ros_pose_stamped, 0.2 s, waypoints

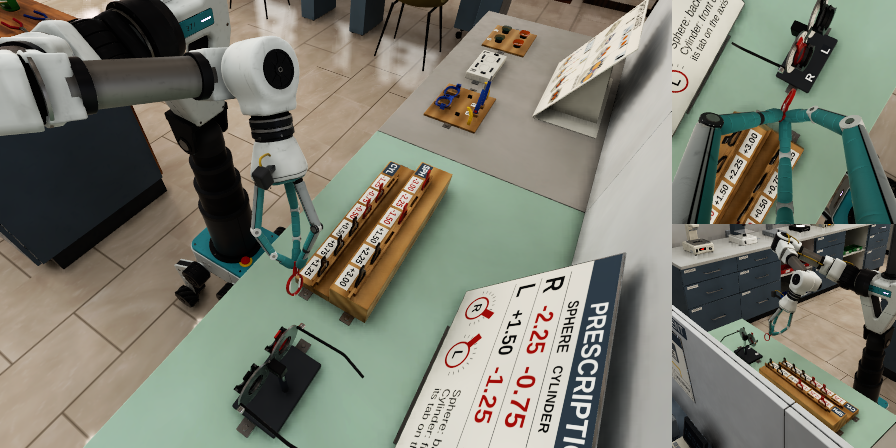R 513 -274 1031, 34 -30 -89, -93 -1 -35, 1, tips 0 -8 199, 5 4 198, -5 4 198. Base. Camera 732 -533 1542, -31 55 -78, 85 52 3
pose: {position: {x: 0.5129, y: -0.2735, z: 1.0311}, orientation: {x: -0.670, y: 0.705, z: -0.233, w: 0.019}}
gripper: {position: 0.0011}
thumb: {thumb_x: 0.0000, thumb_y: -0.0078, thumb_z: 0.1988}
index: {index_x: 0.0048, index_y: 0.0044, index_z: 0.1984}
middle: {middle_x: -0.0047, middle_y: 0.0044, middle_z: 0.1980}
base: {forward: 0.0000, left: 0.0000, turn_left: 0.000}

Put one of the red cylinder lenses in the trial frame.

pose: {position: {x: 0.5090, y: -0.3363, z: 1.0365}, orientation: {x: -0.671, y: 0.702, z: -0.229, w: -0.058}}
gripper: {position: 0.0000}
thumb: {thumb_x: 0.0000, thumb_y: 0.0023, thumb_z: 0.1951}
index: {index_x: -0.0060, index_y: -0.0036, index_z: 0.1934}
middle: {middle_x: 0.0048, middle_y: -0.0026, middle_z: 0.1933}
base: {forward: 0.0001, left: 0.0000, turn_left: 0.000}
